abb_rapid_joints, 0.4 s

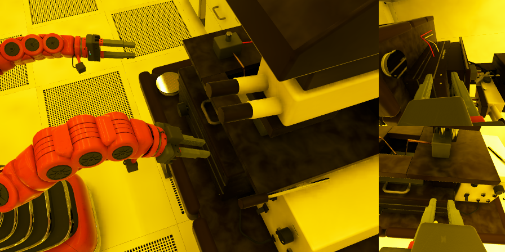R joints 11 8 27 26 58 -25 4, 684 -351 292, 76 0 -66, -1 -100 -1, 21. L joints 5 -4 -1 27 -126 8 -147, 620 109 201, 95 -25 -15, 15 -4 99, 36. Torso joints 839. Camera 522 -705 995, 19 51 -84, 94 -34 0
T_ROB_R: MoveAbsJ [11.1,8.1,27.1,26.5,57.9,-24.6,4.3], vmax, fine, tool0;
T_ROB_R: g_MoveTo 21.4;
T_ROB_L: MoveAbsJ [5.4,-3.9,-1.4,26.7,-126.1,8.4,-147.3], vmax, fine, tool0;
T_ROB_L: g_MoveTo 36.0;
Set_torso [838.8];

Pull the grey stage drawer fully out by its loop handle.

T_ROB_R: MoveAbsJ [-6.3,8.6,24.8,24.9,43.0,-26.4,13.9], vmax, fine, tool0;
T_ROB_R: g_MoveTo 14.6;
